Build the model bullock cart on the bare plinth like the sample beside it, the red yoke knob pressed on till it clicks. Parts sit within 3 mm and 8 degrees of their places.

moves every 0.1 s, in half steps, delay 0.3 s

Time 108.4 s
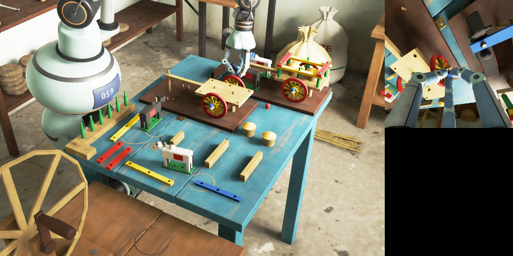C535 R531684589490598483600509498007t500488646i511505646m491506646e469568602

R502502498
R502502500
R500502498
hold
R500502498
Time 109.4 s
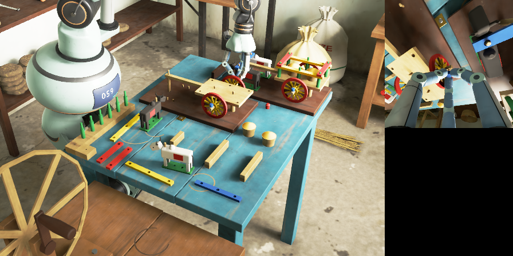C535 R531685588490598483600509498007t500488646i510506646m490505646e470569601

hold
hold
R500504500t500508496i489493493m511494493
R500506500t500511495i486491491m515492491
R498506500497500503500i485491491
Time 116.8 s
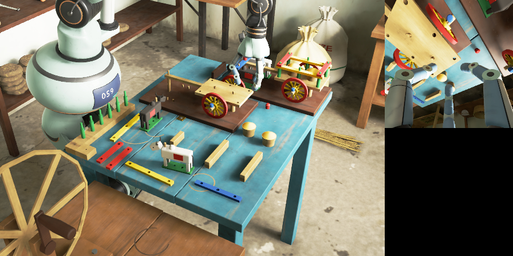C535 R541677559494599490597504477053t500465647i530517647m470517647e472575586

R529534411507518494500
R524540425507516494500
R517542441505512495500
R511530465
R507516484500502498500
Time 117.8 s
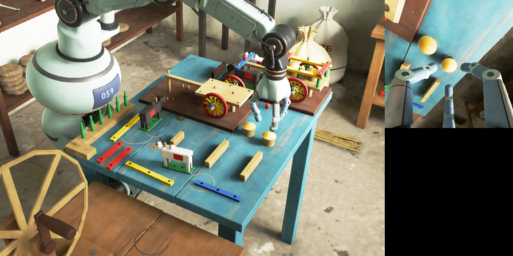C535 R551688527500600500590500457053t500465647i530517647m470517647e479601568

R500518500
R500534498
R502540498
R502538498
R500534500
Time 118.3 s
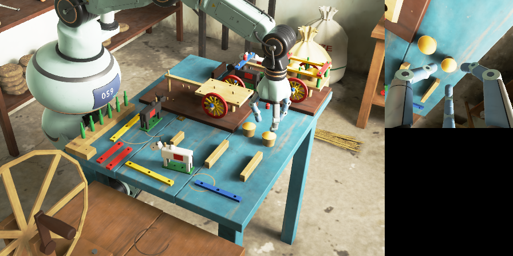C535 R551691527500600500590500456053t500465647i530517647m470517647e480603568

R500526500
R500524500
R500522500
R500512500
R500504500
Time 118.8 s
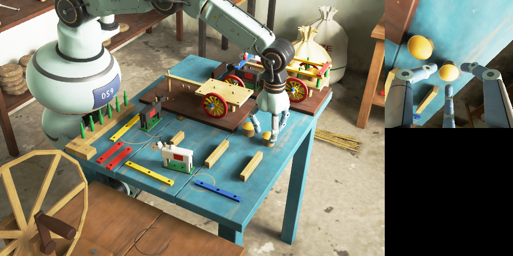C535 R551700526500600500590500456053t500465647i530517647m470517647e481608567

hold
hold
Rt500505500i495497500m504498500
hold
Rt500505500m504498500
Rt500505500i495497500m504498500
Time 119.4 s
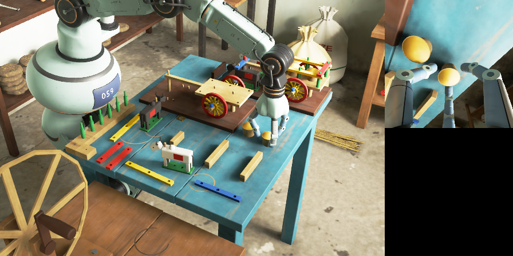C535 R551702526500600500590500456052t500466647i529517647m471517647e481609567

Rt500505500i495497500m504498500
Rt500505500i495497500m504498500
Rt500501500i499499500m501499500
R500500500500498500500t500505498i494496497m506496497
Rt500509496i488493494m512493495
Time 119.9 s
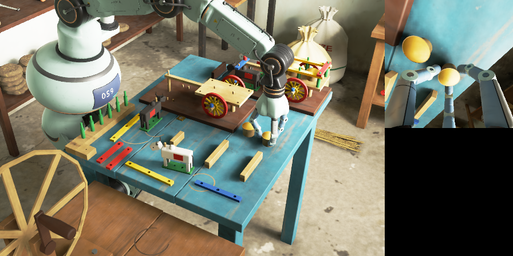C535 R551702526500600500590500456038t500474647i523513647m476514647e481609567

Rt500512495i485492493m514492494
hold
hold
R498482502t500510496i487492494
R495460507m514492494
R488436519500496500500
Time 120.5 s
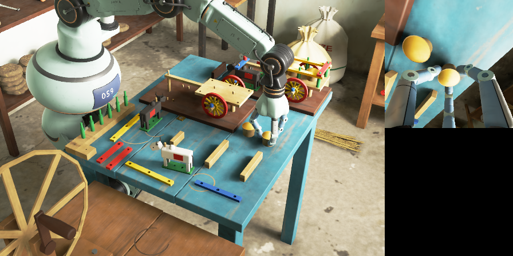C535 R551702526500600500590500457035t500475646i522513646m477513646e481609567

R482420529500494500500
R474410541500492500500
R465416553500490500500
R456436567500486502500
R449460581500484502500
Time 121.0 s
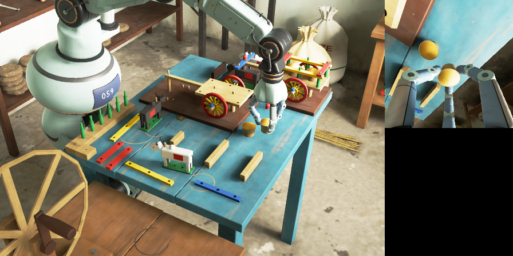C535 R549687531500600500592500460035t500475646i522513646m477513646e476591572

R442482589500482502500
R441494593500482502500
R449500581502484502500
R456500567502488502500
R469500546502492502500
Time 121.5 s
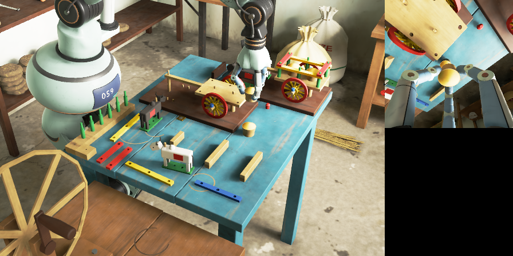C535 R535675552500600499596499473035t500475646i522513646m477513646e464568584

R483500526500494500500
R494500512
hold
R500500500
hold
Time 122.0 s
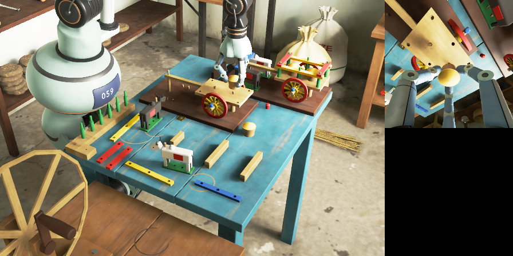C535 R526675565500600500598499482035t500475646i522513646m477513646e459562589

hold
R502508500502500502500
R502516500
R502518500
R500518500
R500516500
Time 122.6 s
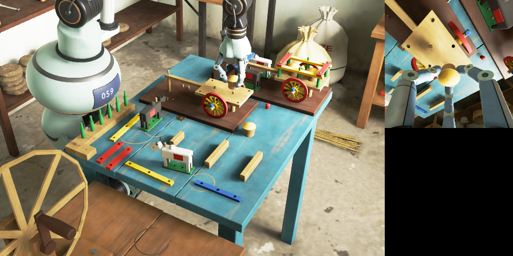C535 R527677565500600501598501482035t500475646i522513646m477513646e461563588

R500514500
R500514500
R500512500
R500506500
hold
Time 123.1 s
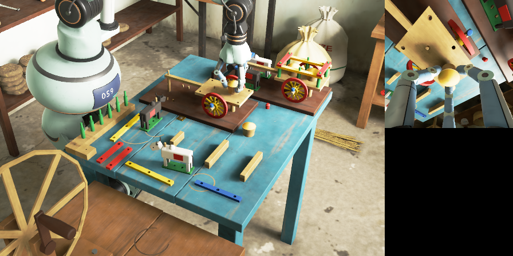C535 R527681565500600501598501482035t500475646i522513646m477513646e462565588

Ri486493494
hold
Rt500508497i490495496m510494496
Rt500503499i497498499m504498499
Rt500499500i501500500m499501500
Rt500497500i503501500m497501500
Rt500495500i504502500m496502500
Rt500491500i507504500m493504500
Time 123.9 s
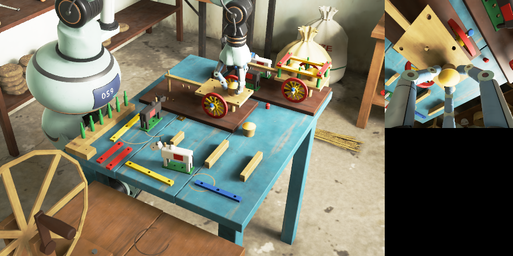C535 R527682565500600501598501482037t500474646i523513646m476514646e463565588

Rt500493500m496503500
Rt500496500
Ri501501500
hold
hold
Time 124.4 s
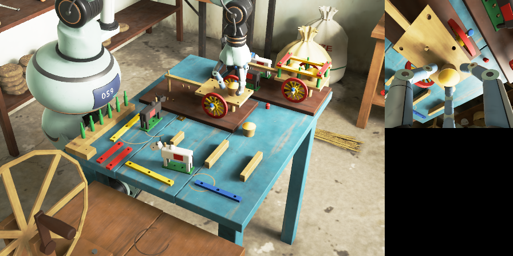C535 R527682565500600501598501482054t500465646i530517647m470518646e463565588

hold
R500498500
hold
R500494500
R500480500
R502464498
R506456482500496500500
R514456462500490500500
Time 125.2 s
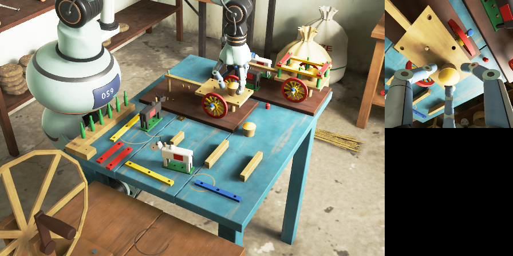C535 R527680565500600501598500482054t500465646i530517647m470518646e462564588

R526474435500482500500
R535500416500476500500
R536530412498476500500
R530554424498480498500
R521566446498486498500
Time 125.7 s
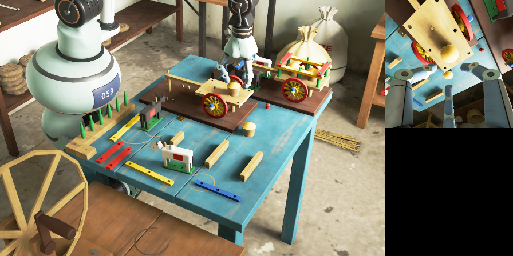C535 R532672552500600501600500495054t500465646i530517647m470518646e463567583

R513566466498490498500
R506548482
R505528493500498500500
R502510498
R500504500
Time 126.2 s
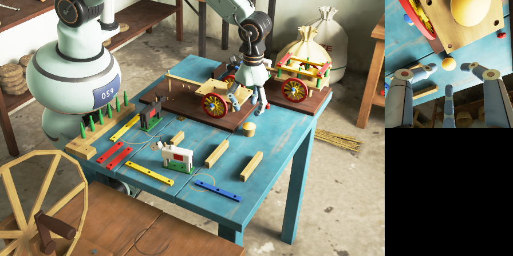C535 R537687539500600500600500507054t500465646i530517647m470518646e471581575

hold
hold
hold
R502516500
R502532500500500498500
R502542500
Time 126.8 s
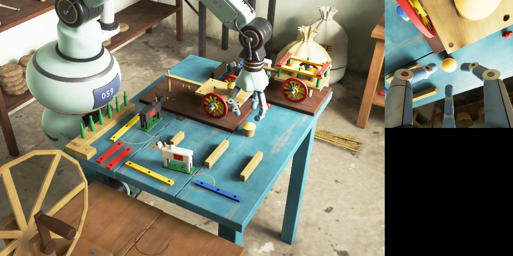C535 R537688539500600500600500507054t500465646i530517647m470518646e471582574

R500540500
R500534500
R500528500
R500524500
R500520500
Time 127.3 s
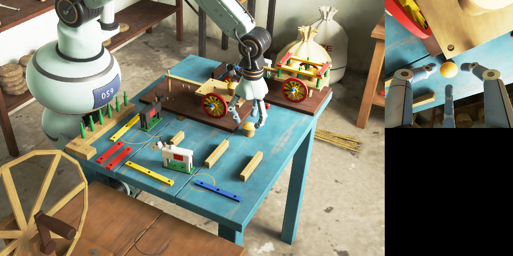C535 R538697539500600500600500507054t500465646i530517647m470518646e474586573

R500512500
R500504500
hold
hold
R500500500
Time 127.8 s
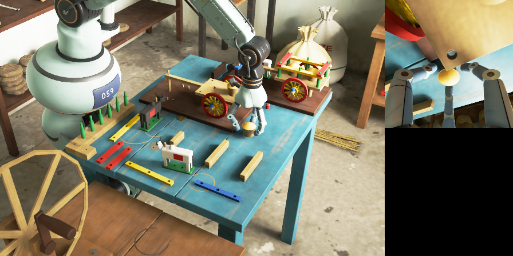C535 R537702539500600500600500507054t500465646i530517647m470518646e475589572

hold
Rt500505500i496498500m504497500
hold
Rt500505500i496497500
Rt500505500i496497500m504498500
Rt500505500i496497500m504498500
Rt500505500i496498500m504498500
Rt500502500i495498500m501499500
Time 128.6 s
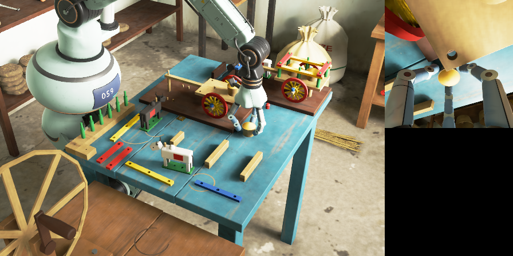C535 R537702539500600500600500507044t500470646i526515647m474515646e475589572

Rt500502499i496498499m503498499
Rt500506497i491495496m509495496
Rt500511496i487492494m514492494
Ri487492494m514492494
hold
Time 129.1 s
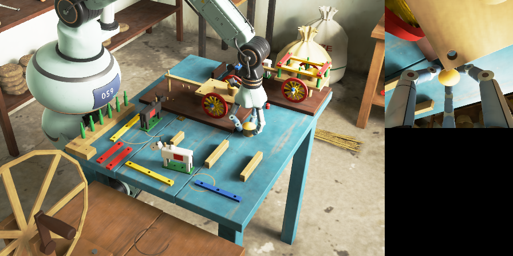C535 R537702539501600500600499507038t500474647i523513647m476514647e475589572

hold
R500480500
R500458500
R500432500
R500412502
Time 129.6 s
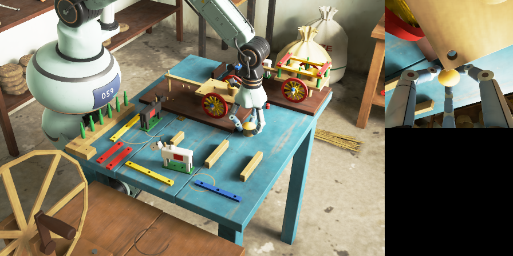C535 R537702539500600500600500507035t500475646i522513646m477513646e475588573

R495400507
R487396515
R470414540500502502500
R453438564500504502500
R442468579500506500500
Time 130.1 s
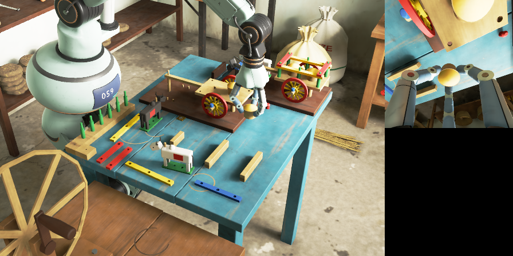C535 R537680540501600500600499507035t500475646i522513646m477513646e467575577

R437490586500506500500
R434498591500506502500
R437502586502506502500
R443516576502504502500
R458528559
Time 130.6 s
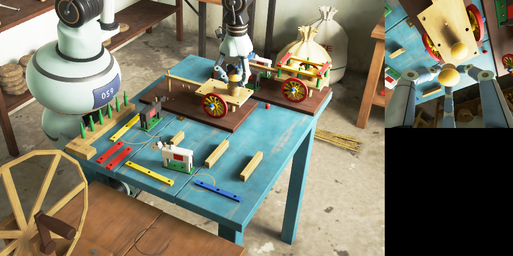C535 R523669559501600499600499503035t500475646i522513646m477513646e454558589

R478528532500502502500
R492522512
R498514500
hold
hold
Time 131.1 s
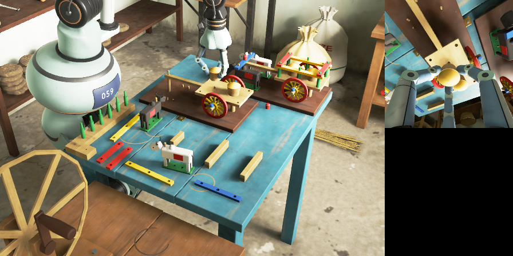C535 R512674574500600499600500500035t500475646i522513646m477513646e450554593

hold
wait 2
R502508500502500500500
R502516500
R502520500502500500500
R502518500
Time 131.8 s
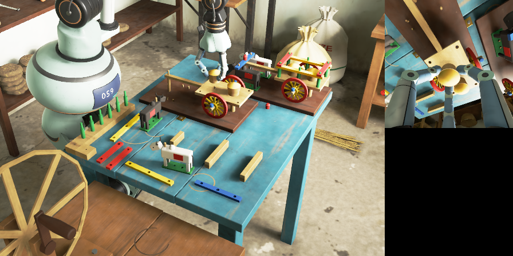C535 R512675574500600500600500500035t500475646i522513646m477513646e451554593

R500516500
R500514500
R500514500
R500512500
R500508500
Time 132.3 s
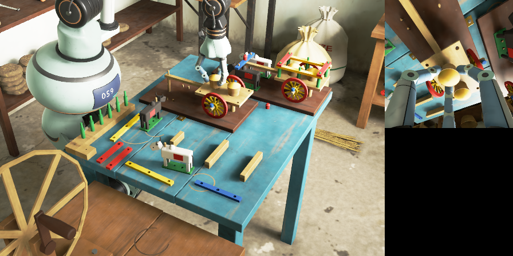C535 R512680574500600501600500500035t500475646i522513646m477513646e453556592

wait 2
Rt500505498i494496497m507496498
Rt500501500i499500500m501500500
Rt500498500i502501500m498501500
R500500500t500496500i503502500m496502500
Rt500493500i506504500m494503500
Rt500493500
